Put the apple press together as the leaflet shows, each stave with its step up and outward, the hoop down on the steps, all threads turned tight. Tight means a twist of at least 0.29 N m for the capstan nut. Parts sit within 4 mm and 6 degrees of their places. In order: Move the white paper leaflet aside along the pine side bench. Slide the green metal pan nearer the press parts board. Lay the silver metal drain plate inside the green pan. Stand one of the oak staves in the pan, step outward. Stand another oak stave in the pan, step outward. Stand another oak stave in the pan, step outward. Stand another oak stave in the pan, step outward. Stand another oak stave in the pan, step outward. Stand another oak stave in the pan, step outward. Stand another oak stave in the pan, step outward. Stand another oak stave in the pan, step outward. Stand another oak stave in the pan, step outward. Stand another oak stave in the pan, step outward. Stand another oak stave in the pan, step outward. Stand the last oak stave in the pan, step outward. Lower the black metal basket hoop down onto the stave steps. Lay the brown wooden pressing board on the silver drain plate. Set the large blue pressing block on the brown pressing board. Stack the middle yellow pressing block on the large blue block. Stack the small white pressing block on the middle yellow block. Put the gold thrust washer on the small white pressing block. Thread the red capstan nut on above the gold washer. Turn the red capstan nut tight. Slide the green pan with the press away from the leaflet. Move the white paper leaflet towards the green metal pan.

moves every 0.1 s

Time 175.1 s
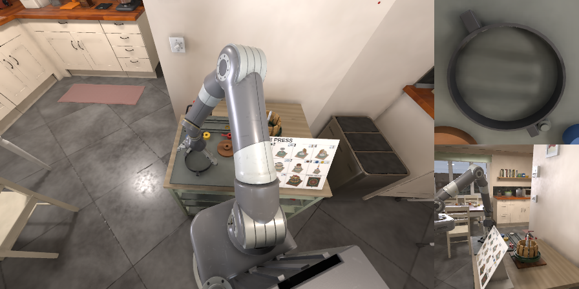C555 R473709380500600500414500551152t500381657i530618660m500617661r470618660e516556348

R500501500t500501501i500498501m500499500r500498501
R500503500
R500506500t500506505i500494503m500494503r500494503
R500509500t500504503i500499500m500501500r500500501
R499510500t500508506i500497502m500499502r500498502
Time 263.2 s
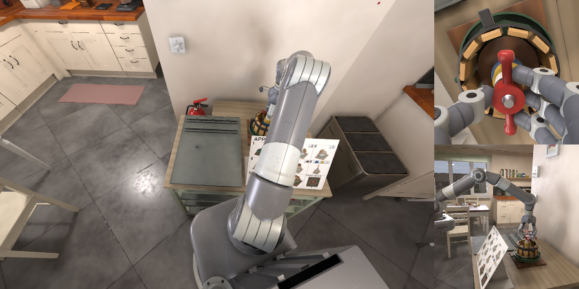C555 R582675435500600500548500588031t500474675i530514676m500529678r470520677e558564349

R501500502500524500500
R501500502500524500500
R501500502500524500500
R501500502500524500500
R501500502500524500500e497502502
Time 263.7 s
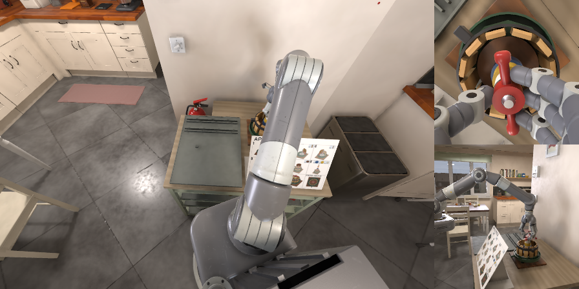C555 R582675435500600500581500559030t500475675i530512675m500528678r470522677e554564350

R502500501500525500500i500499499r500487496
R502500501500522500500
R502500500500516500500i500498499m500482495r500485495
R502500500500512500500
R502500500500511500500
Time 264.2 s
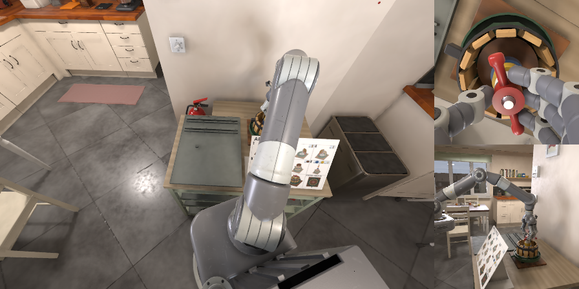C555 R582675435500600500594500534030t500474675i530510674m500528678r470526678e552564351

R502500499500511500500r500481494
R500500500500500500500
hold
hold
hold
hold
